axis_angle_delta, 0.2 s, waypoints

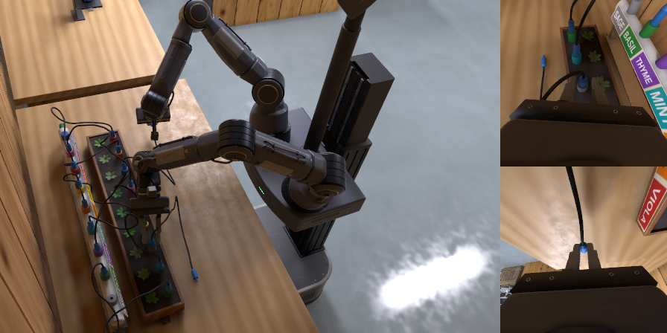R 437 -334 68, -9 -49 -87, 99 -17 0, 13. L 583 139 86, 19 74 -65, 97 -25 0, 29. Base. Camera 767 863 1326, -35 -54 -76, -90 41 13

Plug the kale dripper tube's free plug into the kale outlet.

right position: 5.8 -0.8 7.9; rotation: 0.96 -0.29 -0.06 32.4; gripper: 0.0
left position: -0.6 -2.2 1.8; rotation: 0.64 -0.11 -0.76 0.8
base: 0.0 0.0 0.0
